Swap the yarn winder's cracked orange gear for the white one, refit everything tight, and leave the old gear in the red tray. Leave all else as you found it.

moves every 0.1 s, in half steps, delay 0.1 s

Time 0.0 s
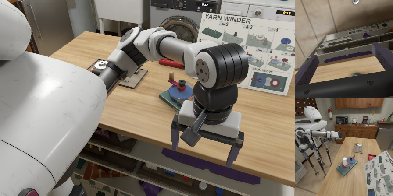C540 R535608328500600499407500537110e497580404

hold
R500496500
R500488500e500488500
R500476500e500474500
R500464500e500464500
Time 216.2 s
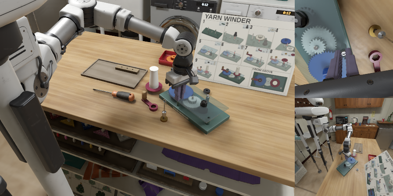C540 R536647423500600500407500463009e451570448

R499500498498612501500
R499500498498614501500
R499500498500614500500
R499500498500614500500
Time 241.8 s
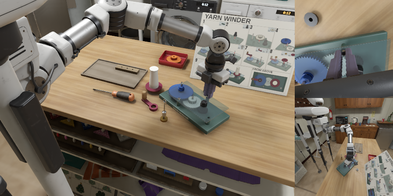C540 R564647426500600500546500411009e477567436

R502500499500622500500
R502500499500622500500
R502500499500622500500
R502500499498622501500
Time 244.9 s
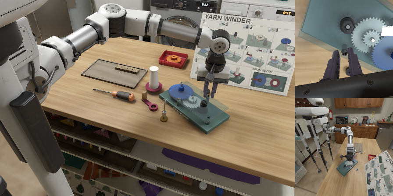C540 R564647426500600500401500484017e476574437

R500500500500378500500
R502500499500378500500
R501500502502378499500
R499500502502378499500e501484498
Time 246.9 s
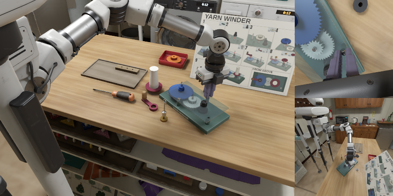C540 R565647426500600500593500537009e478561434

R500500500500548500497
R500500500500590500504
R500500500500608500500
R500500500500612500500
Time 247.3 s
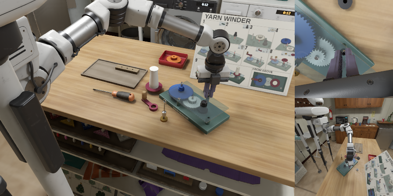C540 R564647426500600500599500484009e478564435

R502500499500614500500
R502500499500614500500
R502500499500612500500
R502500499499612498500
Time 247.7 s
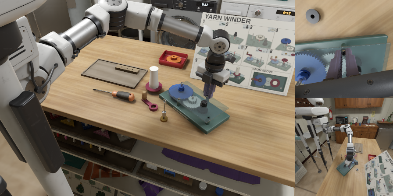C540 R564647426500600500555500416009e477567436

R502500499499614498500
R502500499500614500500
R502500499500614500500
R502500499498614501500
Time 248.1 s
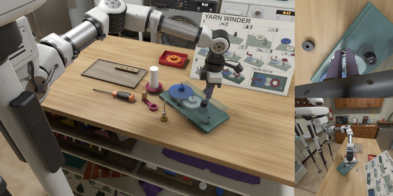C540 R564647427500600500464500407009e477570437

R502500499498614501500
R501500498500614500500
R501500498499614498500
R501500498498614501500
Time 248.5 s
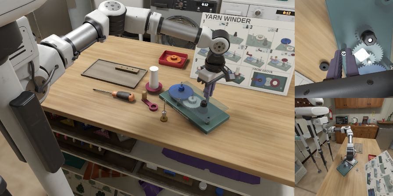C540 R564647427500600501411500455009e476572437

R501500498498612501500
R501500498500612500500
R501500498500614500500
R501500498500614500500
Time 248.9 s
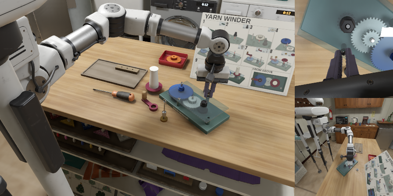C540 R564647427500600500406500535009e476574438

R501500498498614501500
R501500498498614501500
R501500498500614500500
R499500498500606500500
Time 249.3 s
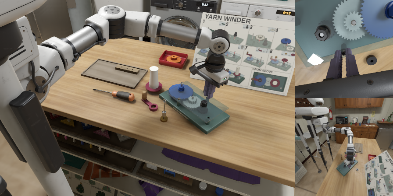C540 R565647427500600500473500596009e476576438

R499500498500568500500
hold
hold
hold
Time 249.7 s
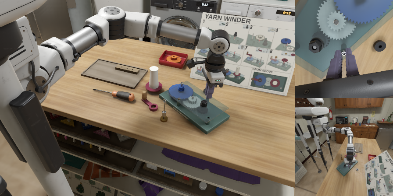C540 R565647427500600500493500600009e476576438

R499500498500500500510
hold
hold
hold
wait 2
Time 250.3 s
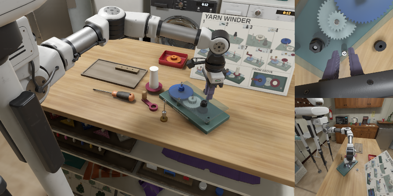C540 R564647426500600500493500600019e476576438

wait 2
R501488502
R500476500500496500517
R495462497500476500500
R486456493500452500500
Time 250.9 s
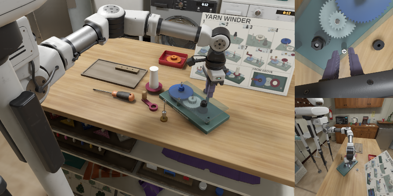C540 R564641426500600500481500598019e475574438

R466452488500430500500
R447454481500414500500
R433462474500406500500
R426474470498402501500
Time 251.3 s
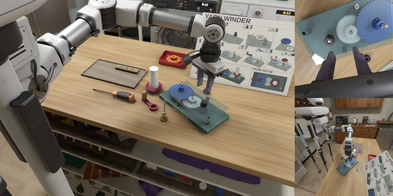C540 R552633421501600501426500568036e466566442

R424484470498402501500
R421490469498404501500e441460511
R421494469500404500500
R421496469501404502500
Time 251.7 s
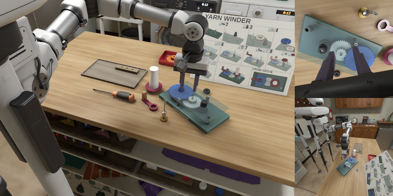C540 R536630415501600501400501503036e453557445

R423500469498404501500
R426504472498410501500
R442508478498426501500e455506510
R460512484498446501500e470524512
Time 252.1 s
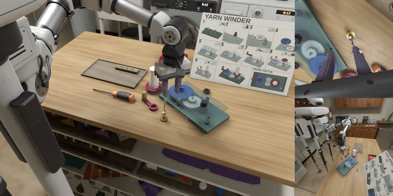C540 R522631409501600500416501446036e442553446

R481510491498472501500e487514506
R493504498501490502500e498502501
hold
hold
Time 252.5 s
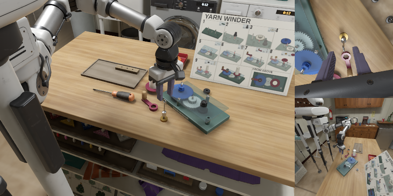C540 R520632409500600500421500439036e440555446

R502508501500502500496
R502520501
R502542499
R500564500
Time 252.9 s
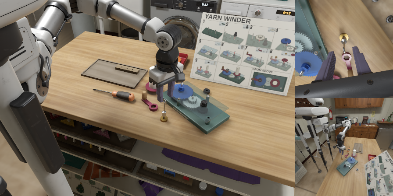C540 R521637409500600500420500440032e442557447

R500574500
R500572500
R500560500
R500542500
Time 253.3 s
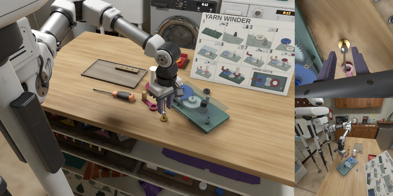C540 R521652409500600500420500440032e445565448

R500522500
hold
hold
R500500500500502500476
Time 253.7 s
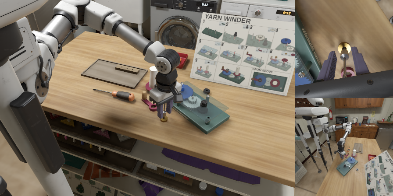C540 R521655409500600500420500440032e445566448

hold
R500500500500500500500
hold
hold
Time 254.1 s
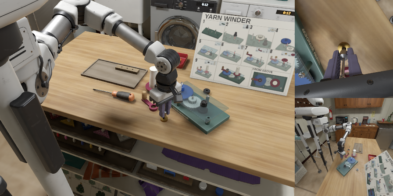C540 R521655409500600500420500440015e445566448

hold
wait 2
R500484500
R502466499
R510446497
